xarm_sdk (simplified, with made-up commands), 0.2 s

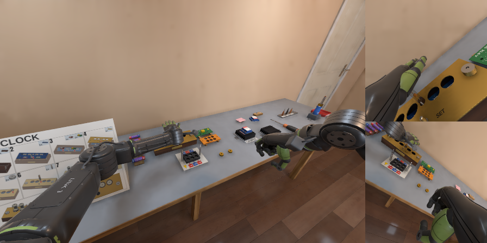R 480 -197 977, -1 -1 -100, 86 51 -1, 17, tips 17 24 106, 17 70 108, 6 44 74, -10 41 66, -22 39 60. L 724 207 831, 36 17 -92, -83 -39 -40, 30, tips 56 -104 74, 27 -143 97, 4 -154 102, -17 -145 97, -40 -123 85. Base. Camera 111 18 1327, 84 18 -52, 21 -98 0
right.set_servo_cartesian([480.4, -197.1, 977.0, -179.2, 0.2, 120.5])
right.set_gripper_position(153)
right.move_thumb(17.2, 24.5, 106.4)
right.move_index(16.8, 69.8, 108.1)
right.move_middle(6.4, 43.6, 73.8)
right.move_ring(-10.3, 40.5, 66.2)
right.move_little(-21.7, 38.6, 59.8)
left.set_servo_cartesian([723.9, 207.5, 830.6, -156.4, -0.1, -64.7])
left.set_gripper_position(263)
left.move_thumb(55.9, -103.9, 74.1)
left.move_index(26.6, -143.5, 97.0)
left.move_middle(4.2, -153.6, 102.0)
left.move_ring(-17.3, -145.2, 97.1)
left.move_little(-40.1, -123.1, 84.9)
base.move(0.0, 0.0, 0.0)

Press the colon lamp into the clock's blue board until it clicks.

right.set_servo_cartesian([480.5, -197.2, 977.3, -179.2, 0.3, 120.5])
right.set_gripper_position(156)
right.move_thumb(17.1, 23.9, 106.6)
right.move_index(16.6, 69.6, 108.0)
right.move_middle(6.4, 44.0, 73.1)
right.move_ring(-10.4, 40.6, 66.2)
right.move_little(-21.4, 38.6, 59.9)
left.set_servo_cartesian([723.9, 207.8, 830.6, -156.5, -0.1, -64.7])
left.set_gripper_position(258)
left.move_thumb(56.2, -104.3, 74.4)
left.move_index(27.2, -143.3, 97.2)
left.move_middle(4.1, -153.3, 102.2)
left.move_ring(-17.3, -144.7, 97.8)
